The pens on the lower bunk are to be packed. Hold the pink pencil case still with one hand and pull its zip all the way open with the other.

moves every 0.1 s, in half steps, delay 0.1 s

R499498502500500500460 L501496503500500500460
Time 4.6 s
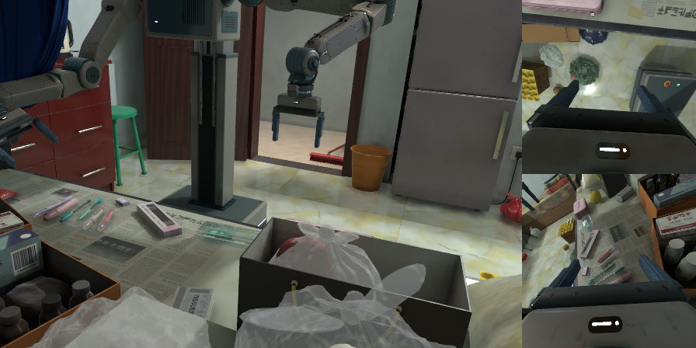C520 R360585510581547465448529420110e351547612 L528577534500600500407500538110e585483593

R510508498495506502460 L491496491494500504460
R528524491486516507460 L473498472485498508460
R562530476474532514500 L450500446474496512500
R592518459459546521468 L429500421465494514464
R609486441458542520500 L416496401462492515500
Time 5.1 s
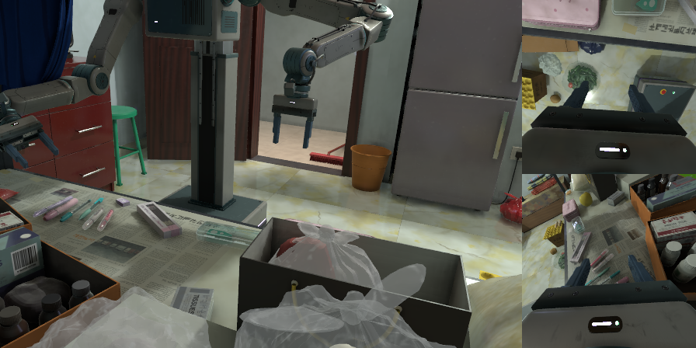C520 R369590506570547446434514426060e362556620 L520577526493599488407498536060e583505599

R608452429465526514500 L411494392463488514500
R599426420481504509500 L410490390467484509500
R596418421493486506500 L408490391472482507500
R596408428501472507500 L408488395479482503500
R599404438506462507500 L408490400484480501500
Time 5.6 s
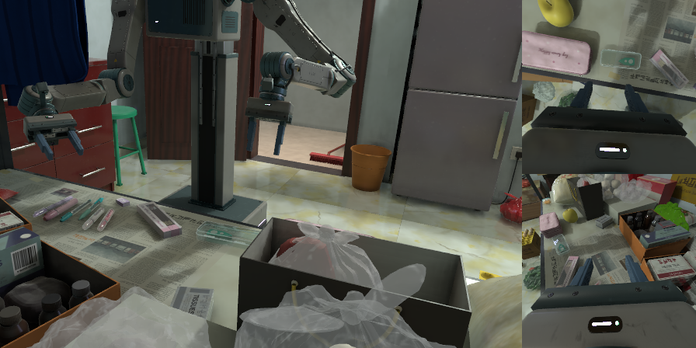C520 R392576489565543437431498427059e379552612 L501576501489593465403498526060e554544596

R587408455509462509500 L416490415489482499500
R571422471510466507500 L431492435495486497500
R543446487508476506500 L454494461497490496500
R521470497 L477494483
hold
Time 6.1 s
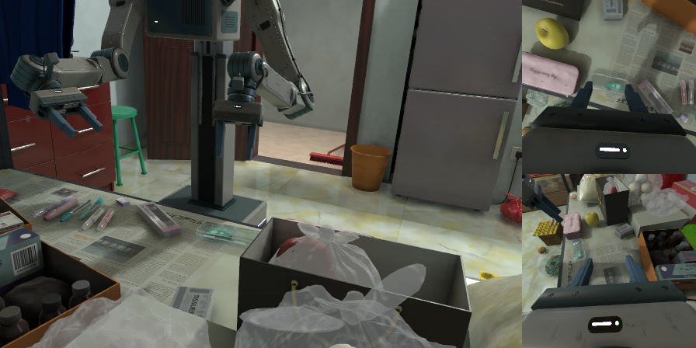C520 R407561482575550456449500414059e381536596 L487576488493591460401500516060e528556587

L499496502
L499498502500500500500
hold
hold
R498496504
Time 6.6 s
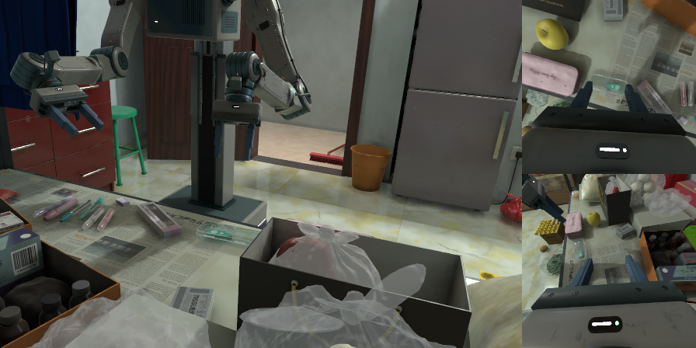C520 R407561482575550456450500414059e381536596 L487576488494591460401500516060e527557586

R498494504 L498492504
hold
hold
R498496504
hold
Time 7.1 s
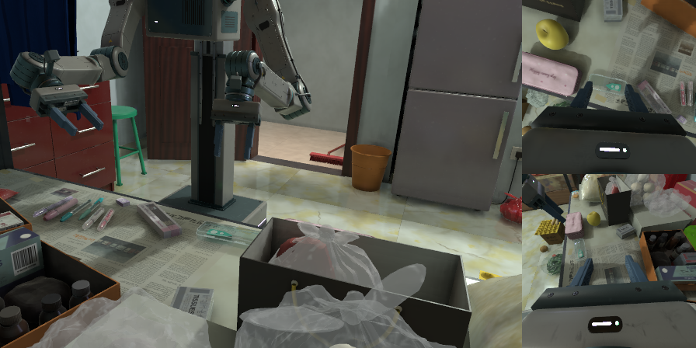C520 R407561482575550456450500414059e381536596 L487575488494591460401500516060e527556586

hold
hold
hold
hold
hold
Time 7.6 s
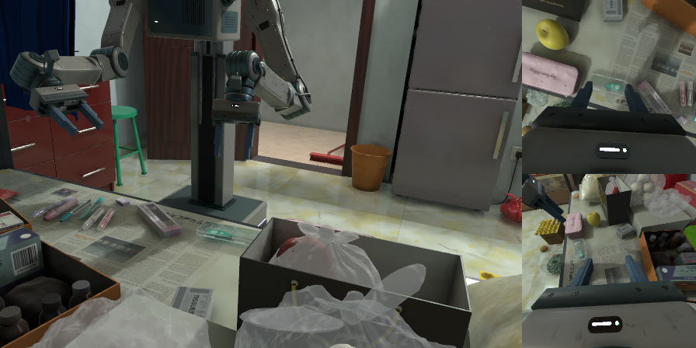C520 R407561482575550456450500414059e381536596 L487575488494591460401500516060e527556586

hold
hold
hold
hold
hold
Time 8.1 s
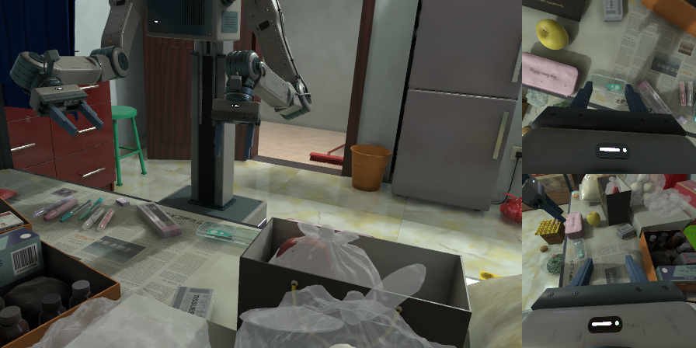C520 R407561482575550456450500414059e381536596 L487575488494591460401500516060e527556586

hold
hold
hold
hold
hold
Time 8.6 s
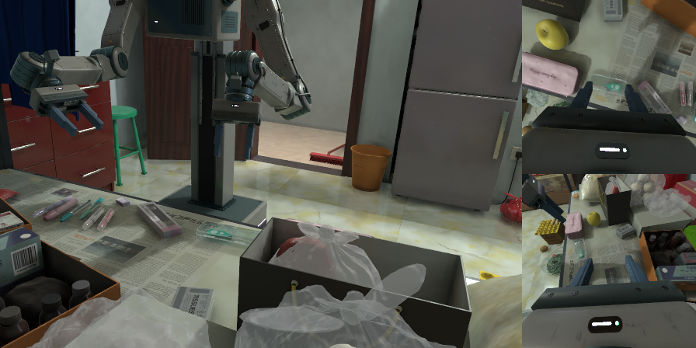C520 R407561482575550456450500414059e381536596 L487575488494591460401500516060e527556586

hold
hold
hold
hold
hold
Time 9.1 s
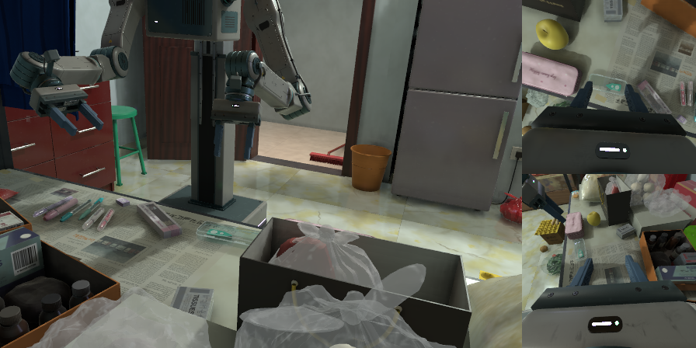C520 R407561482575550456450500414059e381536596 L487575488494591460401500516060e527556586

hold
hold
hold
hold
hold
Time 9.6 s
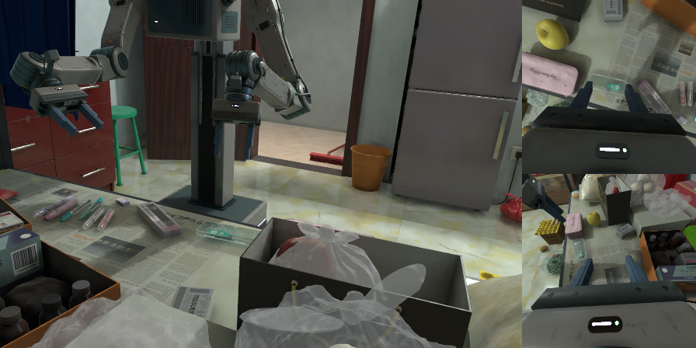C520 R407561482575550456450500414059e381536596 L487575488494591460401500516060e527556586

hold
hold
hold
hold
hold
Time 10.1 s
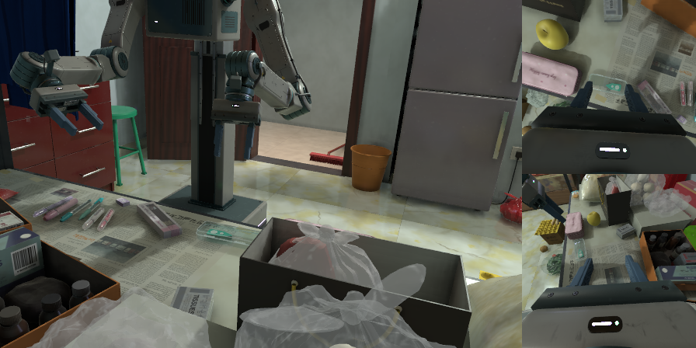C520 R407561482575550456450500414059e381536596 L487575488494591460401500516060e527556586

hold
hold
hold
hold
hold
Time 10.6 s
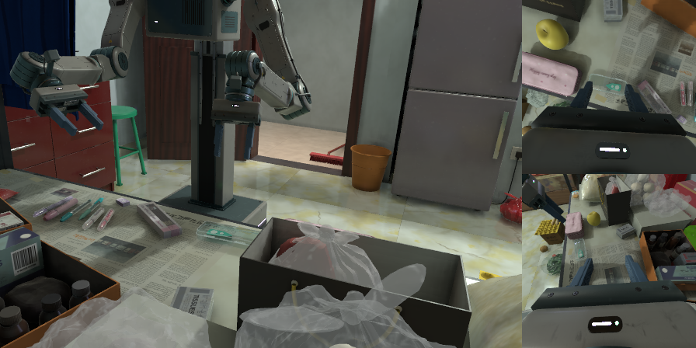C520 R407561482575550456450500414059e381536596 L487575488494591460401500516060e527556586

hold
hold
hold
L501498503
R501504503e497504496 L501504503e498508499
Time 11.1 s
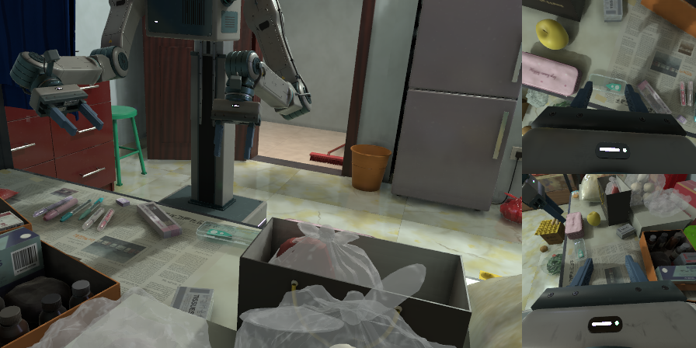C520 R407561482575550456450500414059e381536596 L487575488494591460401500516060e527556586

R501516503e497516496 L499516502e498520499
R501532503e497532496 L499532502e496536498
R499546502e496542498 L499546502e496546500
R499558502e496546498 L499558502e496552503
R498556504e496546498 L499556502e495552502
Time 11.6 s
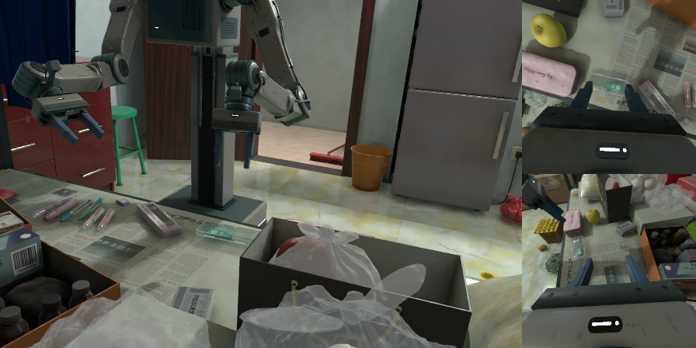C520 R407569482575550456450500414059e381544596 L487583488494591460401500516060e527564587

R498550504e496546498 L499550502e496550500
R498544504e497546496 L499544502e496550498
R499546502e497546496 L499546502e496550498
R499546502e497546496 L499546502e496550498
R499544502e497546496 L499544502e497550496
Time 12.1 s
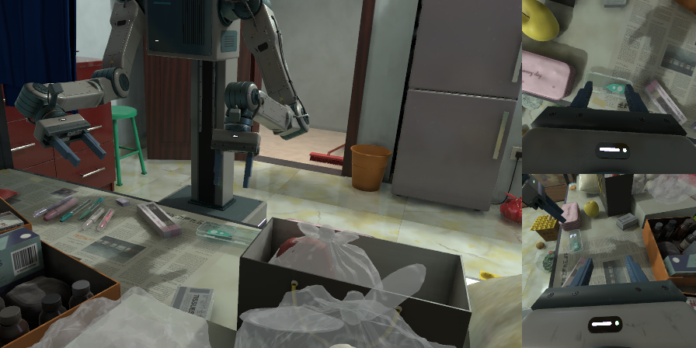C520 R407581482575550456450500414059e380555596 L487595488494591460401500516060e527575587

R499546502e497548496 L499546502e499550497
R499548502e497548496 L499546502e498552499
R499548502e497548496 L499548502e498552499
R499546502e499548497 L499548502e496552498
R498546504e498548499 L499546502e496552498
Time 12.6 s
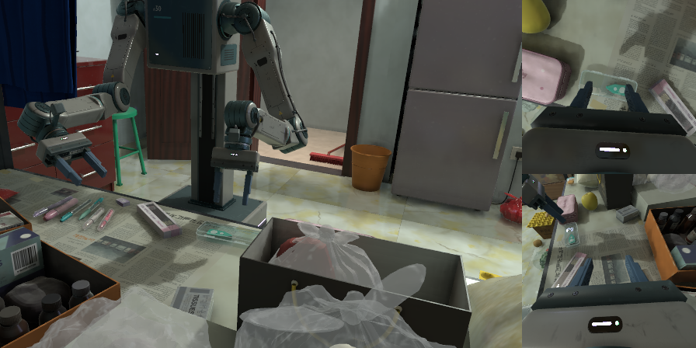C520 R407593482575550456450500414059e380566596 L487607488494591460401500516060e527587587

R498542504e499548497 L499542502e497550496
R501532503e499546497 L499532502e501546494
R501518503e499530497 Le501530494
L499504502
R499498502
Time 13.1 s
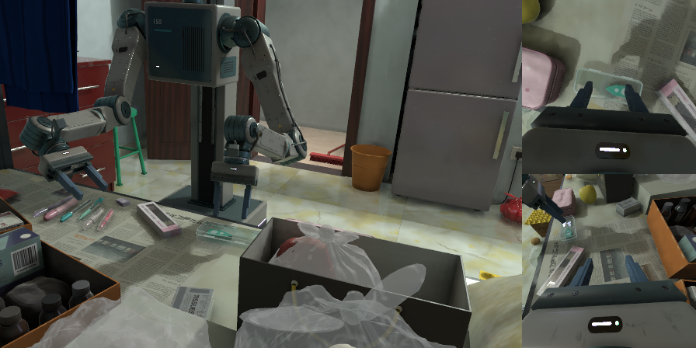C520 R407599482575550456450500414059e381575596 L487613488494591460401500516060e528595586

hold
hold
hold
hold
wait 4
L499514497
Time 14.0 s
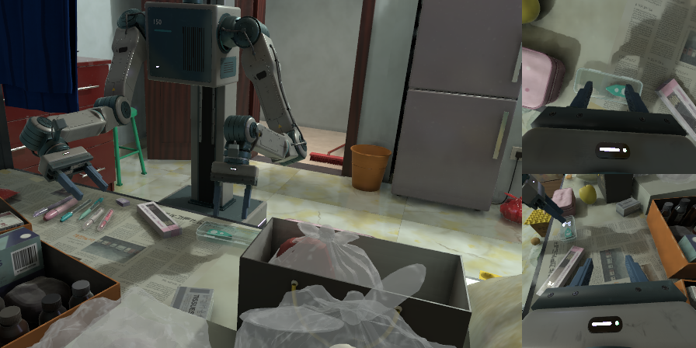C520 R407599482575550456450500414059e381575596 L487614488494591460401500516060e527595586

L501528494
L501538494
L499536497
L498530499
L496522503
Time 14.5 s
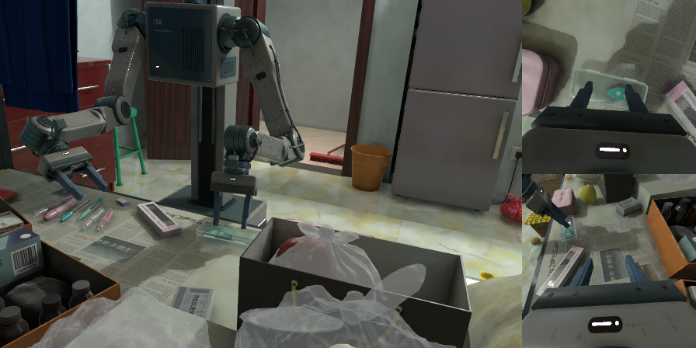C520 R407600482575550456450500414059e381575596 L487621487494591460401500516060e526597588

L493512510
L483504523497500501500
L471504539497500501500
L460504552497500501500
L454504560496500500500
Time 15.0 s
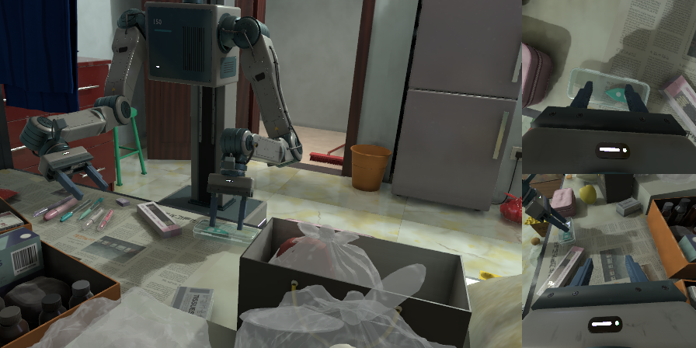C520 R407599482575550456450500414059e381575596 L483622492493590458401500516059e524600593

L451504563496500500500
L450504565495500502500
L451504563
L453504564497500501500
L453504562496500500500
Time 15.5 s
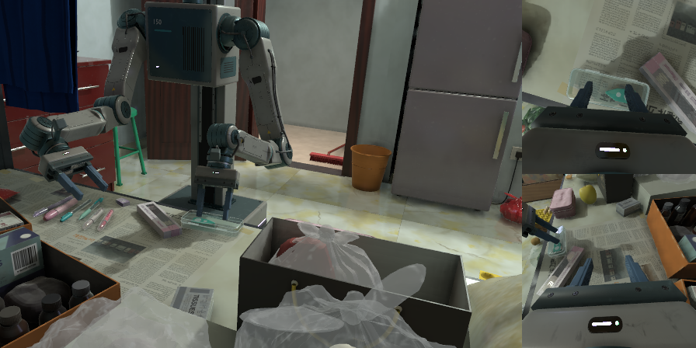C520 R407599482575550456450500414059e381575596 L472622505493588454401500516059e515606605

L460504552
L471502539497500501500
L486490520
L503474504502498501500
L527450484504496500500
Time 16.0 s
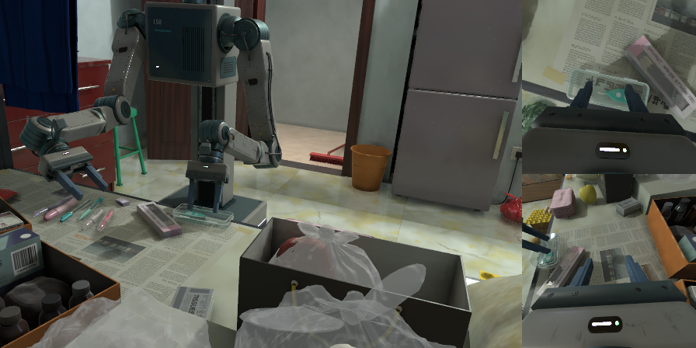C520 R407600482575550456450500414059e381575596 L467621512492587452401500515060e509609612

L549432470504494500500
L570428458504494500500
L586436452504494500500
L598448446505494498500
L603456444505496498500
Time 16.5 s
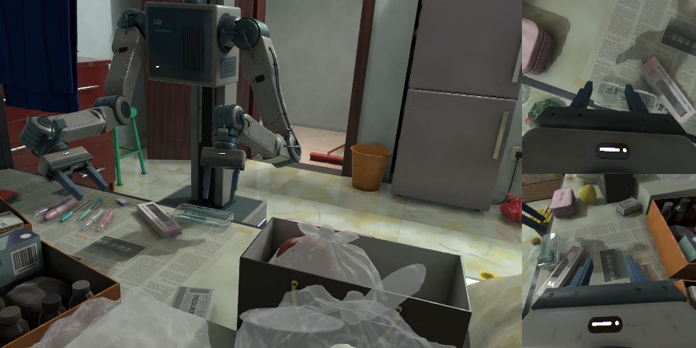C520 R407600482575550456450500414059e381575596 L482607503495589455401500511060e530598596

L605466445504496500500
L607472446504496500500
L609478447504496500500
L609482445504496500500
L611486446503494499500
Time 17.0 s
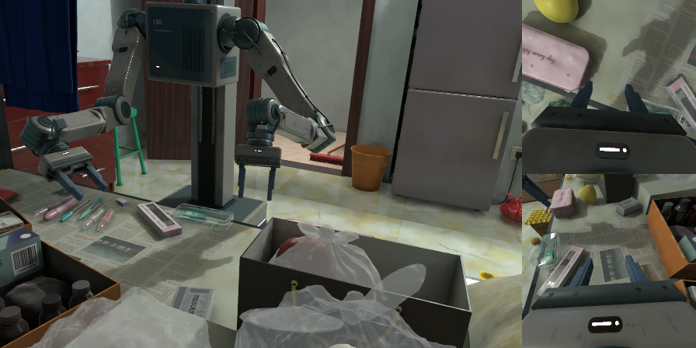C520 R407600482575550456450500414059e381575596 L507602490496591459400500508060e553579587

L611490446503494499500
L612496449503494499500
L611498450503496499500
L608502453503496499500
L599504458503496499500
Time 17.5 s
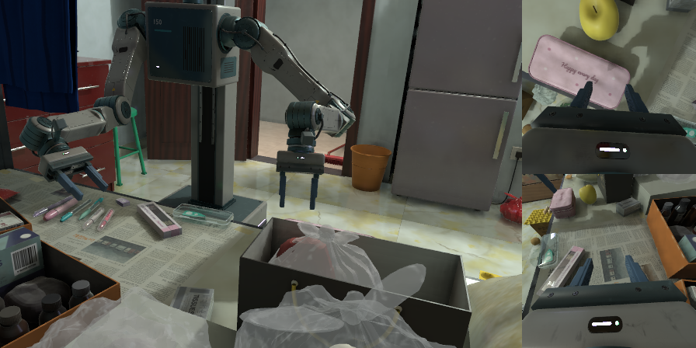C520 R407600482575550456450500414059e381575596 L532602478498592461400500504060e563566584

L581506469503496499500
L557504478
L532500488
hold
hold
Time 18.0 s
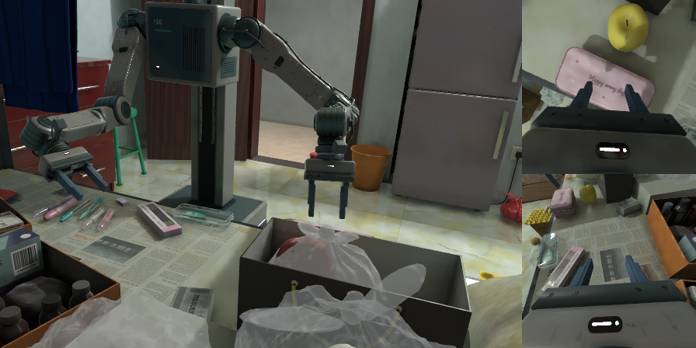C520 R407600482575550456450500414059e381575596 L544603473499593463400500502060e564563582

hold
L501518498
L500538496503498499500
L501550494
L500546496
L500536500500500500500
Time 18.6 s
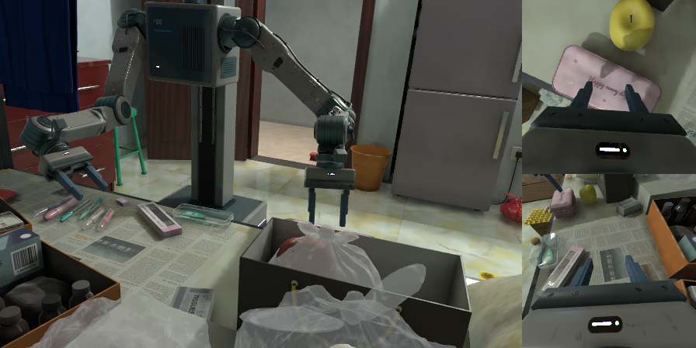C520 R407600482575550456450500414059e381575596 L544610472499593464400500502060e560567581

L496528503
L491514505
L480510506
L464510510
L449510514
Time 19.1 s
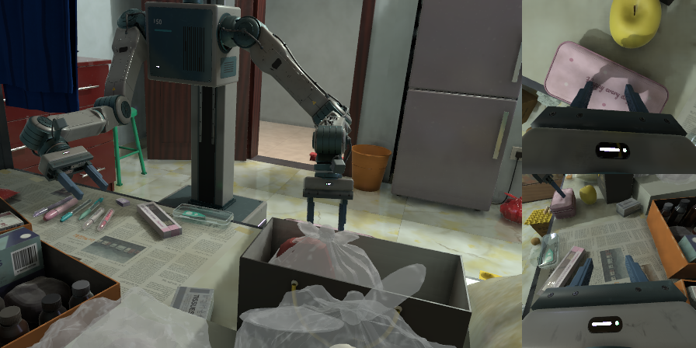C520 R407599482575550456450500414059e381575596 L543614472500593463400500501058e558570581

L434510518
L421510518
L407510519
L397510514500500500500
L391510507
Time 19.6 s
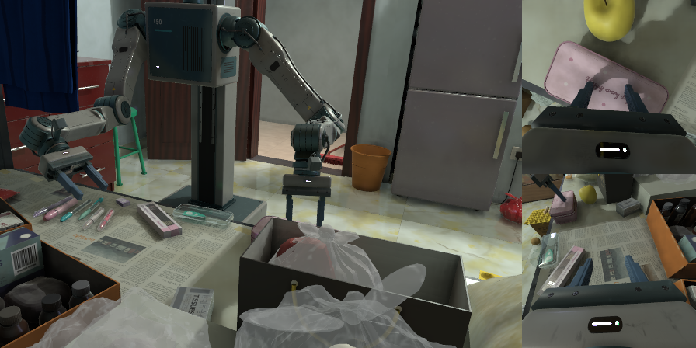C520 R407599482575550456450500414059e380575596 L527614475500593463400501501059e551577581

L389510497499500502500
L390510486
L393510474499500502500
L395510464
L399510455497500501500
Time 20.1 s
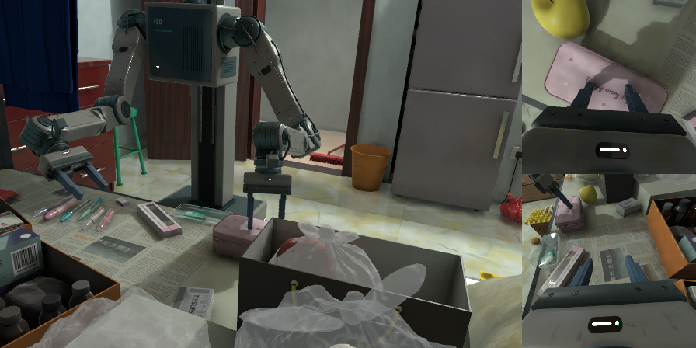C520 R407599482575550456450500414059e381575596 L504614473500592462400500501058e529588576

L399510451
L400510449
L399510451
L399510455499500502500
L396510463497500501500
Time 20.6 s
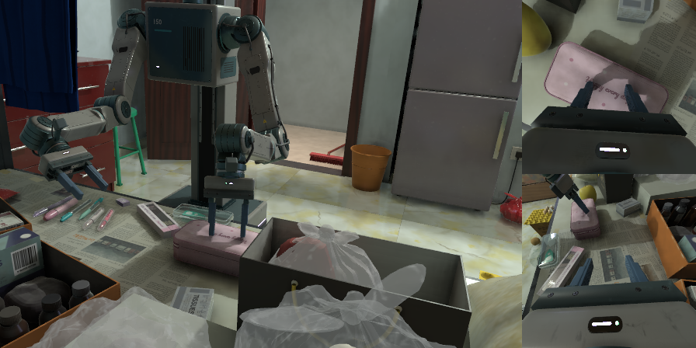C520 R407599482575550456450500414059e381575596 L483614462500592460400500501059e505589566

L395510471
L391510482
L390510495497500501500
L389510510
L392510523
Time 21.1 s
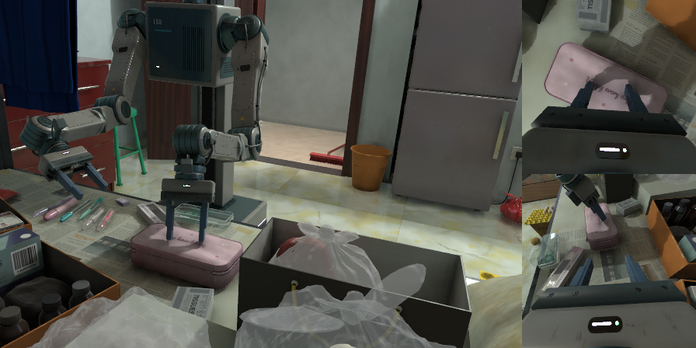C520 R407599482575550456450500414059e381575596 L460614457500591458400500501059e485587563

L403510534
L413510539
L429510540
L443510537
L459510532
